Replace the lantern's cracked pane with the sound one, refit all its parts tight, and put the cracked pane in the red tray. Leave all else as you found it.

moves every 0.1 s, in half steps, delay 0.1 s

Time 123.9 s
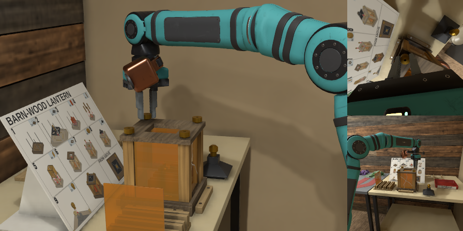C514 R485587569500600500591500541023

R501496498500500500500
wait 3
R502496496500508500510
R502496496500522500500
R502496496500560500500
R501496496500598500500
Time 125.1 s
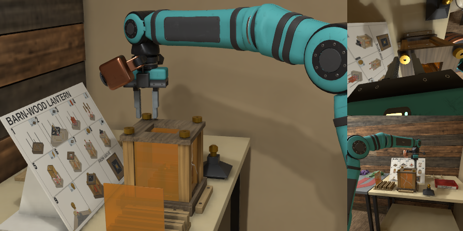C514 R485587569500600500594499465033

R501498497502642499500
R502496496503644500500
R501496496503644500500
R502496496502644501500
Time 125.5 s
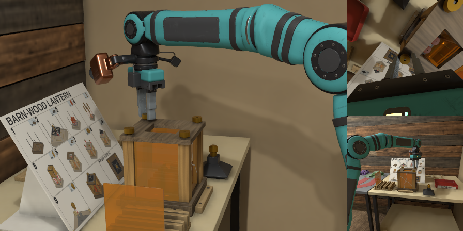C514 R485587569501600500538499408033

R501496498502642501500
R500498498502642500500
R500498498502642500500
R501498497500642500500
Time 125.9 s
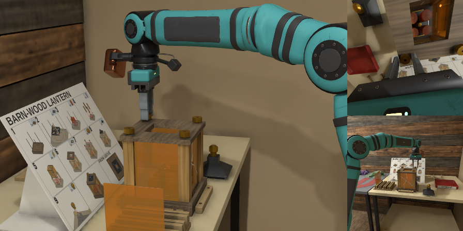C514 R485587569500600500468500405033

R501496497500644500500
R503496497500644500500
R502496497501644498500
R502498496501642498500
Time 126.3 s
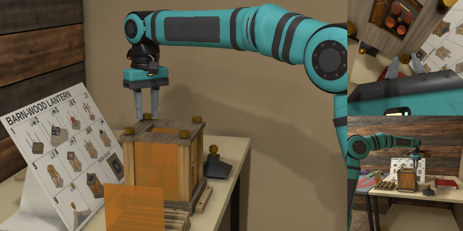C514 R485587569500600499408500460033

R500498498502642498500
R500498498502642500500
R500496498500642500500
R501496497500642500500
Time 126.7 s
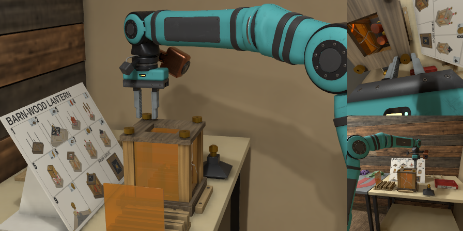C514 R485587569500600500413500549033

R500496497500644500500
R501498496500644500500
R502496497500644500500
R501498496500636500500
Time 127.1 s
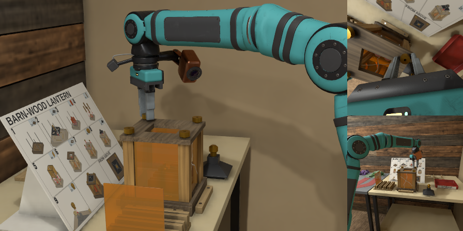C514 R485587569500600500477500597033

R500498498498606500500
R500498498498566500480
R501496498500522500500
R501496497500484500500
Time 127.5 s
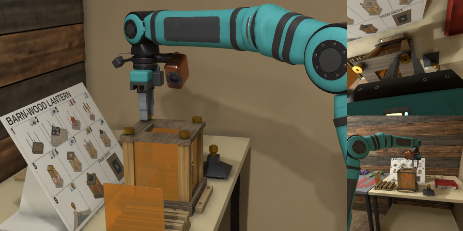C514 R485587569500600500532500595025

R501496497500436500500
R501496497500396500500
R501496498500370500500
R502496498500360500500
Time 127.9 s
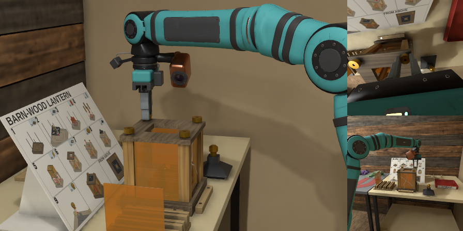C514 R485587569500600500507500600023

R502496496500358500500
R501496496500356500500
R502496497500356500500
R501496496500356500500
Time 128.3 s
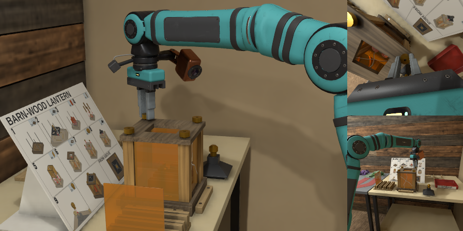C514 R485587569500600500432500574023

R502496496500356500500
R503496497500356500500
R502496498500356500500
R502496496500356500500
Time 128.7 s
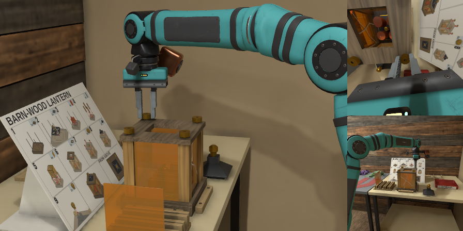C514 R485587569500600500400500500023

R503496496500356500500
R502496496500356500500
R502496497500356500500
R503496497500356500500
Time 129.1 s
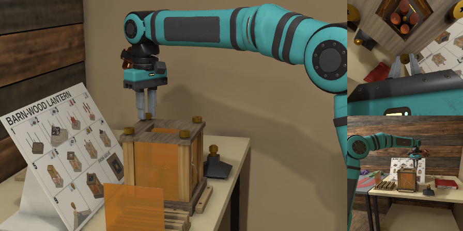C514 R485587569500600500441500419023

R502496496500356500500
R503496497499356498500
R504496498500356498500
R502496496500356500500
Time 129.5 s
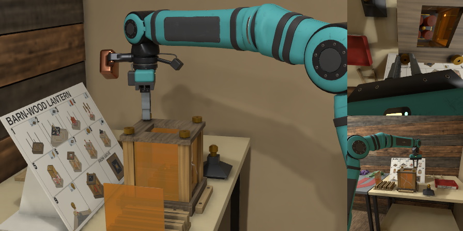C514 R485587569500600500509500400023

R503496497500356500500
R502496497500356500500
R503496497498356499500
R503496498499356498500
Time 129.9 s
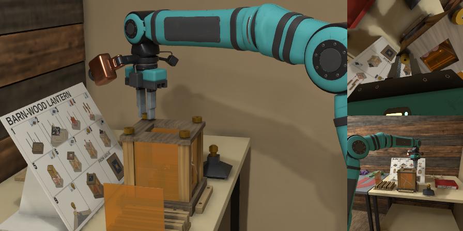C514 R485587569500600500580500440023

R503496496499358498500
R501496498500364498500
R502496498500402498500
hold
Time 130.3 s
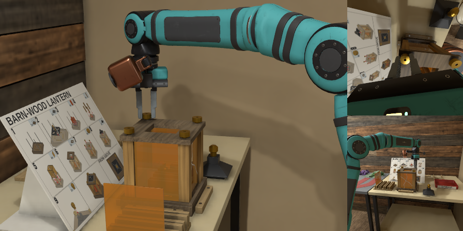C514 R485586569500600500597500526023

hold
R503496497500496500500
hold
hold
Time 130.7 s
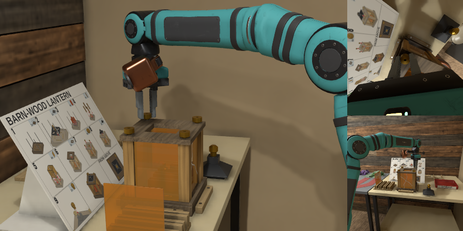C514 R485586569500600500592500539023

hold
R502496496
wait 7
R501496498500506500510
R501496498501520498500
R501496498501558498500
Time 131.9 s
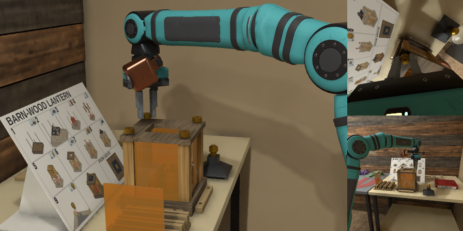C514 R485586569500600500592500539033

R501498498500598500500
R501496496500628500500
R503496496500640500500
R502496498502642500500
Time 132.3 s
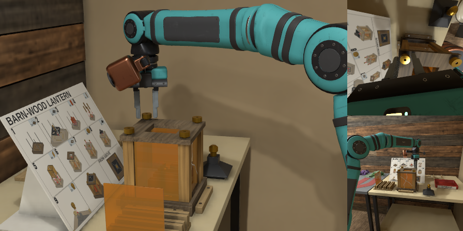C514 R485586569501600500600499495033

R501498498502642501500
R501498497503642501500
R500496497501642502500
R500496497502644501500
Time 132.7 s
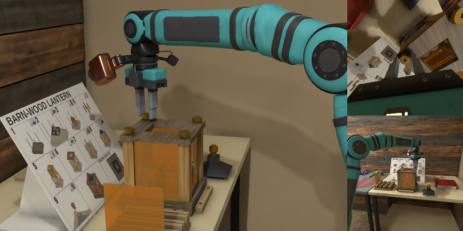C514 R485586569501600500564499423033

R501496498502644501500
R501496496502644501500
R502498496502642500500
R502498498500642500500
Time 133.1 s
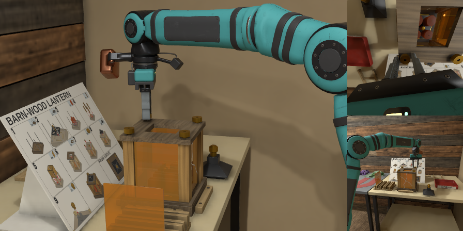C514 R485586569500600500477500403033

R501498497500642500500
R501496497500642500500
R500496497501642499500
R500496497501642498500
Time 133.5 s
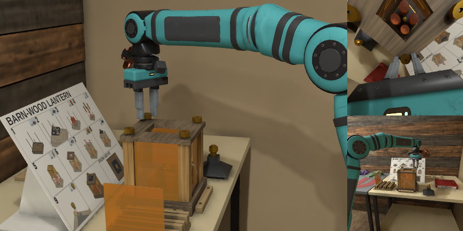C514 R485586569500600499413500450033

R501498498501642498500
R500498498500644500500
R502498498500644500500
R501496496502644500500
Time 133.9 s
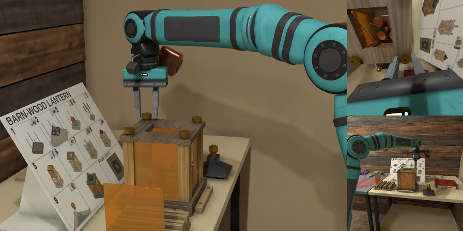C514 R485586569500600500405500530033

R501496497502642499500
R500496497500642500500
R501498499500642500500
R502498497498642499500
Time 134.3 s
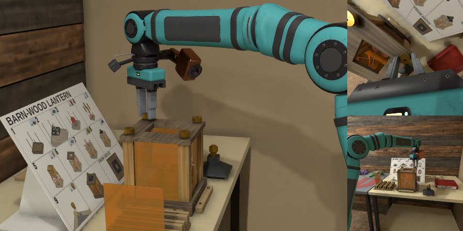C514 R485586569500600501457499590033

R501498496498636499500
R501496496500606500500
R500496498500568500480
R501496498500522500500
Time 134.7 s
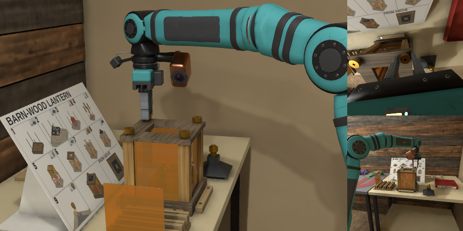C514 R485586569501600500523500597033

R501498497500484500500
R501498497500436500500
R501498497500396500500
R501498498498370500500
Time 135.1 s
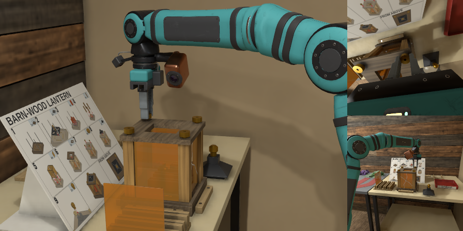C514 R485586569501600500523500597023

R502496498500360500500
R500496496500358500500
R501496496500356500500
R502496497500356500500
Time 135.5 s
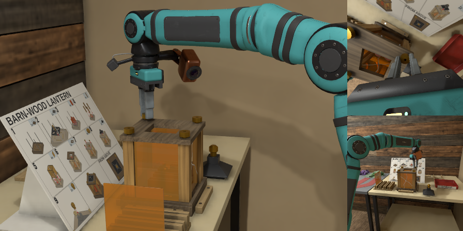C514 R485586569500600500440500580023

R501496496500356500500
R502496496500356500500
R503496497500356500500
R501496496500356500500
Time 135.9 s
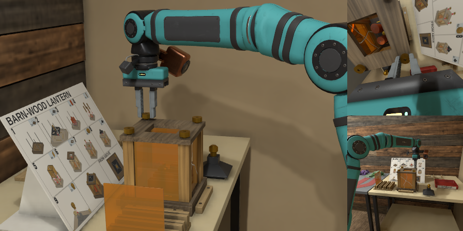C514 R485586569500600500402500520023

R502496496500356498500
R503496496500356500500
R503496497500356500500
R502496497500356500500
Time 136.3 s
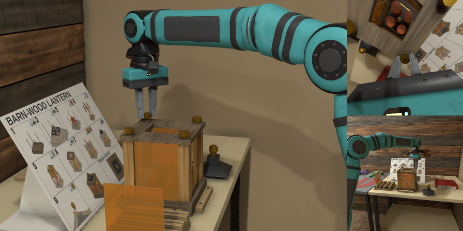C514 R485586569500600500419500441023

R503496497499356499500
R502496496499356498500
R503496497500356500500
R504496498500356500500
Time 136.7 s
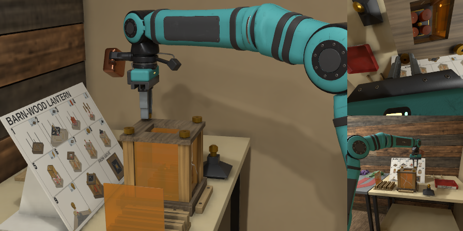C514 R485586569500600500489500401023

R504496496500356500500
R503496497500356500500
R504496497500356500500
R503496497500358500500
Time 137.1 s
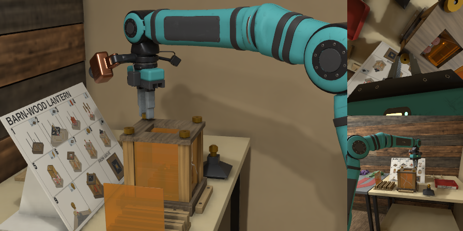C514 R485586569500600500566500425023

R503496498500358500500
R504496498500356500500
R501496498500364500500
R502496498500402500500
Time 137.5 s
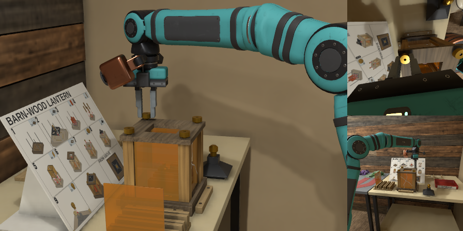C514 R485586569500600500600500507023

R502496498500446500500
hold
hold
hold
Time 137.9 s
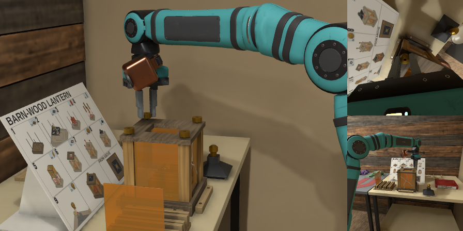C514 R485586569500600500592500540023

hold
R503496499500508500510
R501496498500522500500
R501496498500560500500
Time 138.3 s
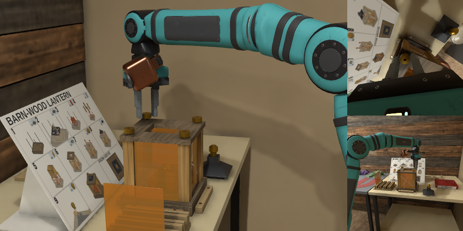C514 R485586569500600500593500537033

R500498496500598500500
R501498496502628501500
R503498496502640500500
R502496498502642500500
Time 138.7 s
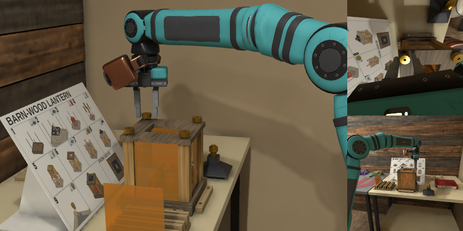C514 R485586569500600500597500475033

R501496498500642500500
R501498497500642500500
R500498497501644502500
R500498497502644501500
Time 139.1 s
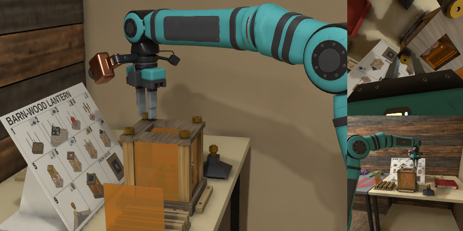C514 R485586569501600500556499417033

R501496498502644501500
R501496498502642501500
R502498498502642500500
R501498496502642500500
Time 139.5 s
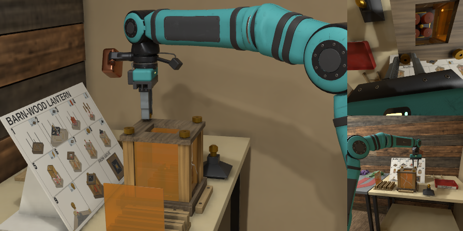C514 R485586569500600500467500405033

R501498496500642500500
R501496497500642500500
R500496497500642500500
R501496498501644498500
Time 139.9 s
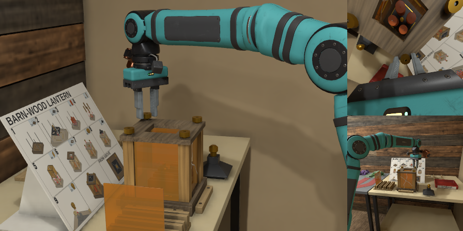C514 R485586569500600500413500450033

R502498496501644498500
R500498498500644498500
R500498498500642500500
R502498498500642500500
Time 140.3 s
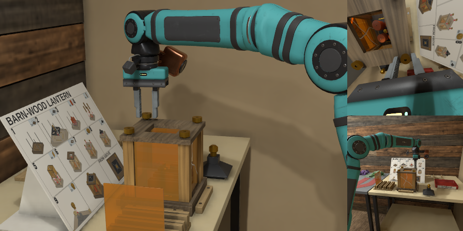C514 R485586569500600500405500530033

R501498497500642500500
R502496496500642500500
R500496497500644500500
R501496498500644500500
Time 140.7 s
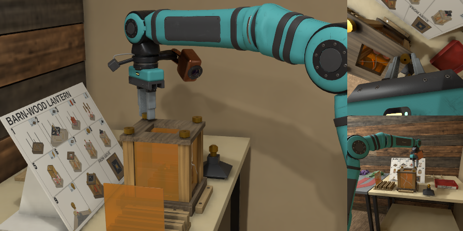C514 R485586569500600500467500594033

R501498498500638500500
R500498498500606500500
R502498496500566500480
R501498496500522500500
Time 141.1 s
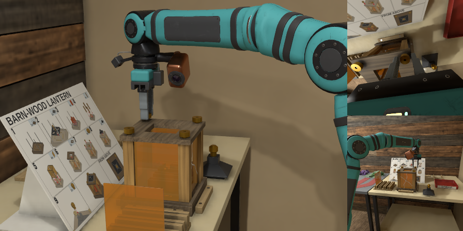C514 R485586569500600501532499595027

R501496497500484500500
R501496497500436500500
R501496497500396500500
R501496498500370500500
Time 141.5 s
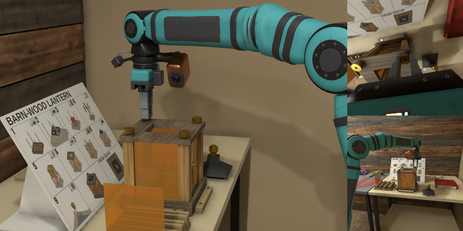C514 R485586569500600500507500600023

R502496498500360498500
R502496496500358498500
R501496496501356498500
R502496497500356500500
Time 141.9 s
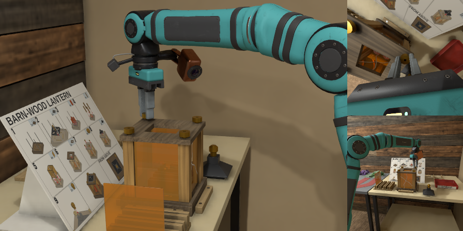C514 R485586569500600500433500574023

R503494497500356500500
R502494496500358500500
R503494497500358500500
R501494496500358500500
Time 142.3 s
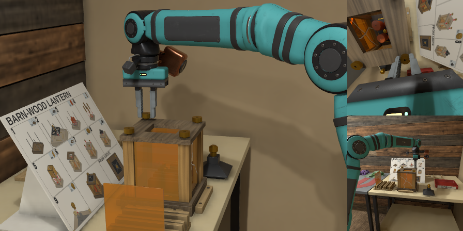C514 R485586569500600500401500511023

R502494496500356500500
R503494496500356500500
R502494496500356500500
R502494497500356500500
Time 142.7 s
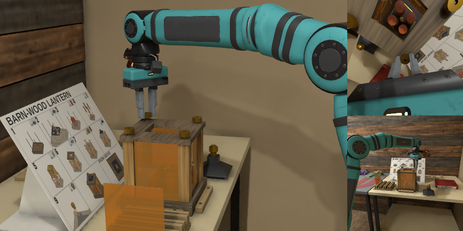C514 R485586569500600500432500427023

R503494497500356500500
R502492496500358500500
R503492497500358500500
R502492498500358500500
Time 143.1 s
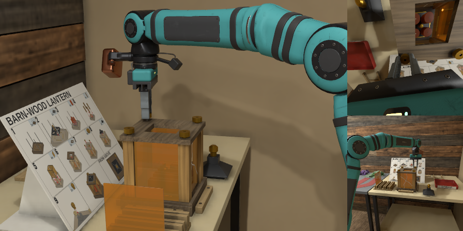C514 R485586569500600500507500400023

R502492496500356500500
R503492497500356500500
R502496496500356500500
R501496498500356500500
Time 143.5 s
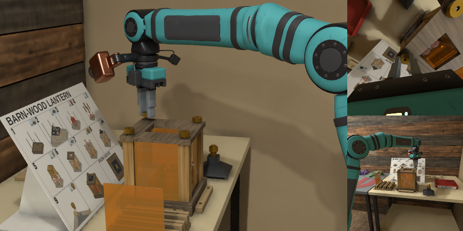C514 R485586569500600500572500430023

R500496497499358498500
R501496497499358498500
R501496498500364498500
R502496498500402500500
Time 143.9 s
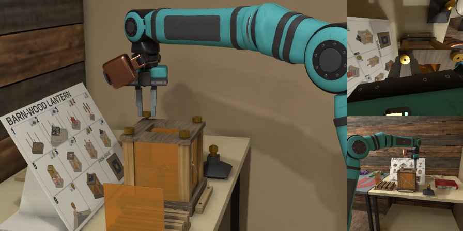C514 R485585569500600500600500505023

R500496498500446500500
hold
hold
hold
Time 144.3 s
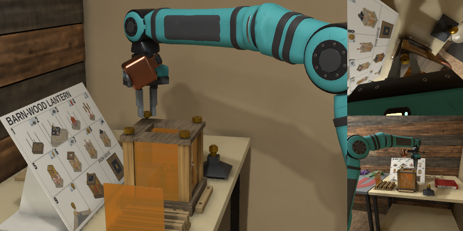C514 R485585569500600500593500538023

hold
R501476496
R503456499500504500500
R507432503500520500500
R516422513500542500500
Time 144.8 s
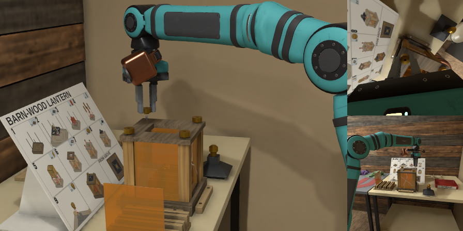C514 R485580569500600500594500535023

R535422538500574500500
R554432564502598501500
R570468584502614500500
R576506588502618500500
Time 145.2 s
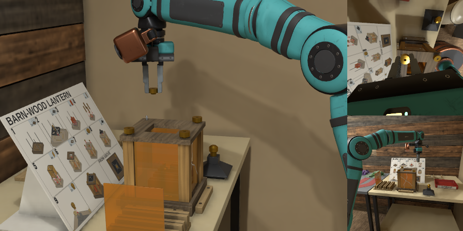C514 R493569578500600500599500486023

R570550581502620500500
R562582568502622499500
R549608554502622499500
R537622542500622500500
